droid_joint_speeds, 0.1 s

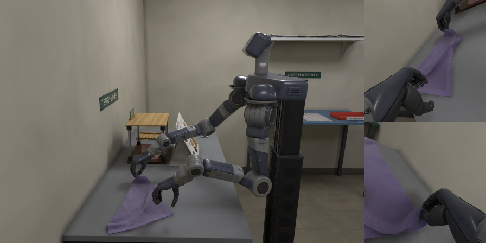R joints 32 47 -78 63 34 -29 13, 651 -105 852, 25 6 -97, 88 41 25, 0, tips 16 42 125, 21 59 125, 4 55 127, -12 50 122, -28 51 109. L joints 52 3 -37 105 27 -73 -38, 462 230 884, 10 -1 -100, -92 38 -9, 47, tips 15 -15 124, 21 -78 126, 4 -78 125, -12 -78 122, -27 -80 110. Torso joints 649. Base. Camera 376 1294 1508, 2 -97 -24, -100 -2 0

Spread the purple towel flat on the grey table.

[-0.02, -0.03, 0.03, 0.00, -0.04, -0.01, 0.01, 1.00, 0.000, 0.000, 0.000, 0.000, 0.000, 0.000, 0.000, 0.000, 0.000, 0.000, 0.000, 0.000, 0.000, 0.000, 0.000, 0.01, -0.52, 0.05, 0.35, -0.43, 0.01, 0.18, 0.50, 0.000, 0.000, 0.000, 0.000, 0.000, 0.000, 0.000, 0.000, 0.000, 0.000, 0.000, 0.000, 0.000, 0.000, 0.000, 0.003, 0.000, 0.000, 0.00]
